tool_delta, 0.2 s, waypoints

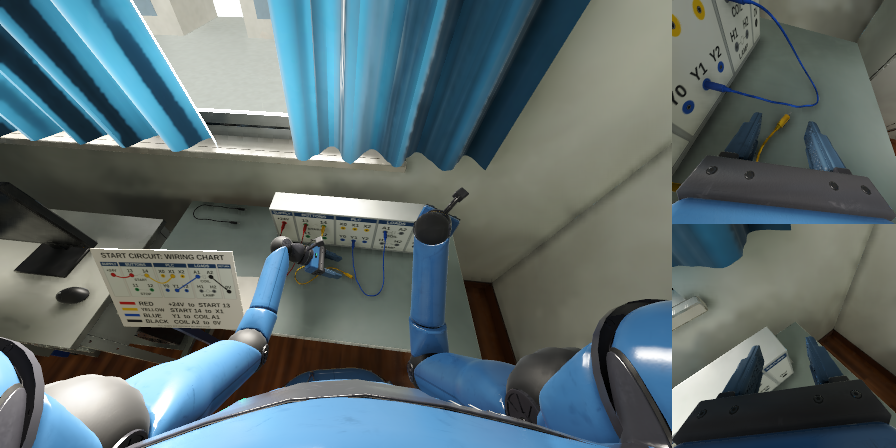R 323 544 454, 49 58 66, 80 0 -60, 60. L 5 779 400, 82 57 -3, -3 0 -100, 60. Base. Camera 847, 0 79 61, 100 0 0

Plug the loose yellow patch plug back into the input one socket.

R500500500 L496499520493500505474 B500500500
